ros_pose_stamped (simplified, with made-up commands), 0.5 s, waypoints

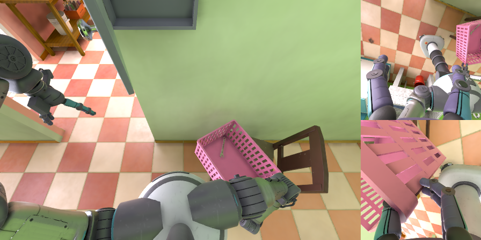R -27 -319 686, 39 -21 -90, -80 41 -44, 0, tips 0 -6 94, 8 4 96, -8 5 96. L 283 212 1282, 0 0 -100, 0 -100 0, 83, tips 0 50 96, 8 -49 97, -8 -49 97. Camera 45 -15 1591, 48 -10 -87, -21 -98 0
right_pose: {position: {x: -0.0266, y: -0.3193, z: 0.6860}, orientation: {x: -0.505, y: 0.833, z: -0.196, w: 0.117}}
right_gripper: {position: 0.0000}
right_thumb: {thumb_x: 0.0000, thumb_y: -0.0062, thumb_z: 0.0941}
right_index: {index_x: 0.0076, index_y: 0.0041, index_z: 0.0956}
right_middle: {middle_x: -0.0076, middle_y: 0.0054, middle_z: 0.0961}
left_pose: {position: {x: 0.2834, y: 0.2117, z: 1.2820}, orientation: {x: 1.000, y: 0.001, z: 0.000, w: 0.000}}
left_gripper: {position: 0.0832}
left_thumb: {thumb_x: 0.0000, thumb_y: 0.0500, thumb_z: 0.0960}
left_index: {index_x: 0.0076, index_y: -0.0493, index_z: 0.0967}
left_middle: {middle_x: -0.0076, middle_y: -0.0493, middle_z: 0.0967}

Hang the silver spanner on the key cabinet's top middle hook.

right_pose: {position: {x: -0.0442, y: -0.3349, z: 0.6743}, orientation: {x: -0.450, y: 0.859, z: -0.214, w: 0.115}}
right_thumb: {thumb_x: 0.0000, thumb_y: 0.0217, thumb_z: 0.0667}
right_index: {index_x: 0.0076, index_y: -0.0229, index_z: 0.0745}
right_middle: {middle_x: -0.0076, middle_y: -0.0225, middle_z: 0.0742}
left_pose: {position: {x: 0.2834, y: 0.2121, z: 1.2819}, orientation: {x: 1.000, y: 0.001, z: 0.000, w: 0.000}}
